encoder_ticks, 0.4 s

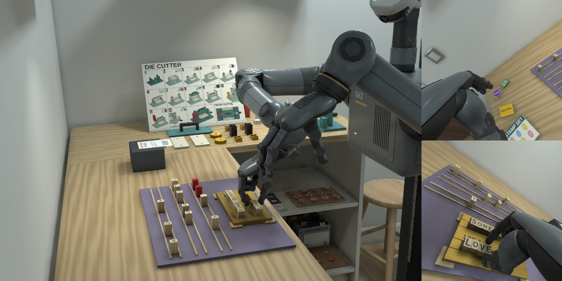R joints 76 50 -72 121 -130 97 -77, 452 -37 866, 0 1 -100, 95 -32 0, 10, tips 17 28 124, 25 65 125, 6 44 73, -13 40 64. L joints 26 80 10 125 78 -96 40, 504 337 1111, 0 0 -100, -100 0 0, 96, tips 17 13 122, 29 -106 123, 6 -107 125, -18 -107 121. Torso joints 565. Camera 875 1169 1449, -24 -92 -31, -96 26 -4
2913,2614,1230,3425,574,3148,1177,10,17,28,124,25,65,125,6,44,73,-13,40,64,2344,2962,2163,3472,2941,961,2500,96,17,13,122,29,-106,123,6,-107,125,-18,-107,121,565

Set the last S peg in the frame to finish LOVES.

2914,2689,1271,3391,609,3102,1081,13,16,26,124,25,67,125,6,44,74,-13,40,67,2344,2962,2161,3472,2940,962,2500,96,17,13,122,29,-106,123,6,-107,125,-18,-107,121,566
